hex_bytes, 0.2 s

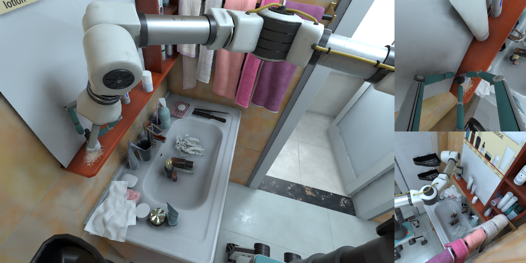R -256 428 345, -47 87 17, 82 50 -28, 35, tips 0 -24 200, 21 12 200, -21 12 200. Base. Camera 895, 5 75 66, 100 -6 0

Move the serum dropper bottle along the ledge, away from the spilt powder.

800800800800800800D248008218027D47F17FF82C7F1800800800800
